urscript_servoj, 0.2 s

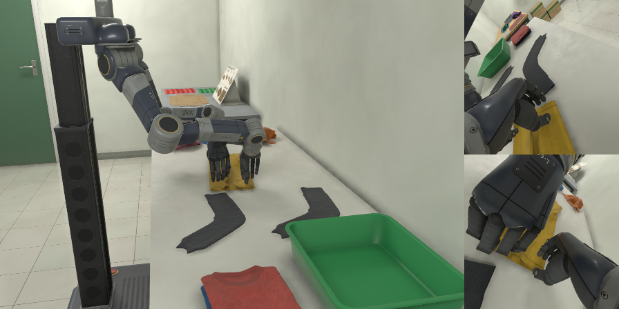R joints 51 52 -81 65 88 -71 -79, 497 -203 840, 0 0 -100, 10 99 0, 25, tips 15 27 124, 21 67 125, 4 67 125, -13 68 122, -28 70 109. L joints -30 31 -19 68 35 -71 -46, 383 -186 851, 1 1 -100, 2 100 1, 26, tips 15 -26 124, 21 -67 125, 4 -67 125, -13 -68 122, -28 -69 109. Torso joints 649. Base. Camera 212 -1543 1377, 16 94 -31, 98 -18 -1
servoj([0.8863, 0.9023, -1.4095, 1.1344, 1.5380, -1.2449, -1.3789]) # right
rq_move(187) # right
set_thumb([0.015, 0.027, 0.124]) # right
set_index([0.021, 0.067, 0.125]) # right
set_middle([0.004, 0.067, 0.125]) # right
set_ring([-0.013, 0.068, 0.122]) # right
set_little([-0.028, 0.070, 0.109]) # right
servoj([-0.5209, 0.5337, -0.3375, 1.1934, 0.6152, -1.2331, -0.8106]) # left
rq_move(185) # left
set_thumb([0.015, -0.026, 0.124]) # left
set_index([0.021, -0.067, 0.125]) # left
set_middle([0.004, -0.067, 0.125]) # left
set_ring([-0.013, -0.068, 0.122]) # left
set_little([-0.028, -0.069, 0.109]) # left
set_torso([0.649])
set_base([0.000, 0.000, 0.0000])

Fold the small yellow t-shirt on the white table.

rq_move(188) # right
set_thumb([0.016, 0.026, 0.124]) # right
set_index([0.021, 0.068, 0.125]) # right
servoj([-0.5269, 0.5610, -0.3390, 1.1166, 0.6740, -1.2185, -0.9059]) # left
rq_move(186) # left
set_index([0.022, -0.067, 0.125]) # left
set_little([-0.027, -0.069, 0.110]) # left
set_base([0.000, 0.000, 0.0001])
